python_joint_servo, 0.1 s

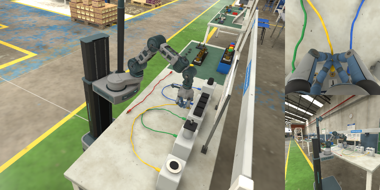R joints -64 68 28 90 -9 60 -52, 565 155 67, 3 8 -100, 56 83 8, 9, tips 0 -14 154, 11 0 153, 0 14 154, -13 0 154. Torso joints 586. Base. Camera 919 -820 866, -47 65 -60, 77 64 8
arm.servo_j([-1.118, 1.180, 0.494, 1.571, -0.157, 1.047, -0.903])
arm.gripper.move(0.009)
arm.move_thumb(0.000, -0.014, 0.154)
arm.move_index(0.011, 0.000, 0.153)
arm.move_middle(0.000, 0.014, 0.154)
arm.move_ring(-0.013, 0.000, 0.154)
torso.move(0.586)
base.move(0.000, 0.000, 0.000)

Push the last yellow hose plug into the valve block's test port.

arm.servo_j([-1.105, 1.164, 0.506, 1.551, -0.159, 1.052, -0.897])
arm.gripper.move(0.000)
arm.move_thumb(0.000, -0.001, 0.147)
arm.move_index(-0.008, 0.000, 0.141)
arm.move_middle(0.000, -0.008, 0.140)
arm.move_ring(0.009, 0.000, 0.140)
